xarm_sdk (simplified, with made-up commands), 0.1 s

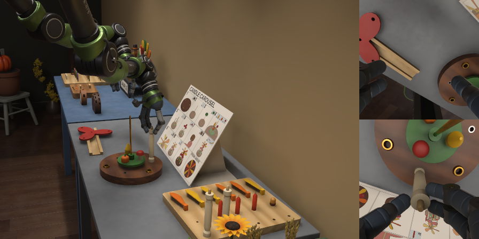R 570 -70 161, 0 0 -100, 7 100 0, 17, tips 0 -18 143, 12 16 146, -12 16 146. L 665 191 249, -13 -3 -99, 5 -100 3, 75, tips 0 47 145, 12 -46 147, -12 -45 147. Base. Camera -458 -1070 685, 72 61 -32, 65 -76 3
right.set_servo_cartesian([570.1, -69.8, 161.4, 179.7, -0.3, 176.1])
right.set_gripper_position(114)
right.move_thumb(0.0, -18.0, 143.3)
right.move_index(11.5, 15.9, 145.7)
right.move_middle(-11.5, 16.2, 146.0)
left.set_servo_cartesian([664.9, 191.0, 248.7, 178.4, 7.4, 2.8])
left.set_gripper_position(507)
left.move_thumb(0.0, 46.8, 145.4)
left.move_index(11.5, -45.8, 146.8)
left.move_middle(-11.5, -45.3, 146.6)
base.move(0.0, 0.0, 0.0)

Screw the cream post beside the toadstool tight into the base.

right.set_servo_cartesian([570.6, -71.2, 162.7, 179.8, 0.1, 208.6])
right.set_gripper_position(112)
right.move_thumb(0.0, -17.8, 143.4)
right.move_index(11.5, 15.7, 145.5)
right.move_middle(-11.5, 15.8, 145.5)
left.set_servo_cartesian([664.7, 191.0, 249.0, 178.4, 7.4, 2.8])
left.set_gripper_position(510)
left.move_thumb(0.0, 47.5, 145.4)
base.move(0.1, 0.1, 0.0)
